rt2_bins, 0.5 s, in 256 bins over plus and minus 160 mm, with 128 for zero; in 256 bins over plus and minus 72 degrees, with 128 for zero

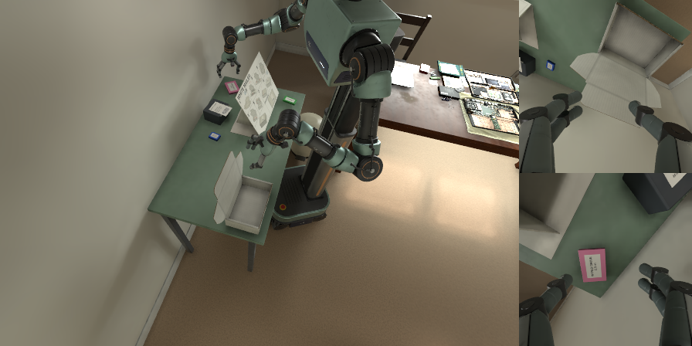R 393 -509 956, 7 -8 -99, 99 13 6, 94, tips 0 -56 146, 12 55 147, -12 55 147. L 427 252 1138, 42 -22 -88, 15 97 -17, 66, tips 0 42 146, 12 -41 147, -12 -41 146. Base. Camera 569 795 1906, -17 -51 -84, -97 24 5

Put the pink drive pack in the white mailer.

0 108 89 80 135 134 128 64 128 128 128 128 128 128 128 128 128 128 127 128 128 128 128 121 128 128 128 128 128 128 128 128 128 128 128 128
